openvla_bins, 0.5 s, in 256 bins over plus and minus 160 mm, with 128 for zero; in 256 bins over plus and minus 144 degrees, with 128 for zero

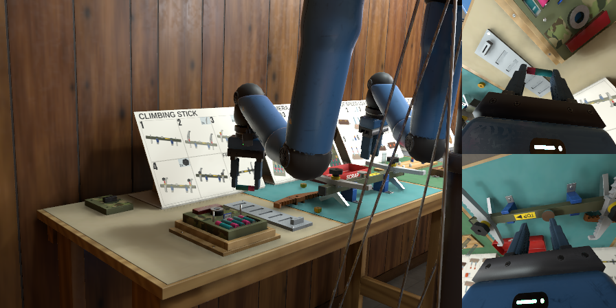R 444 -2 1529, -5 94 35, -75 20 -63, 42. L 39 76 1256, -3 98 21, -97 -8 21, 50. Base. Camera 1226, 2 -98 -18

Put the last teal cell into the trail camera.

128 128 128 128 128 128 113 136 141 54 128 153 134 124 128 128 128
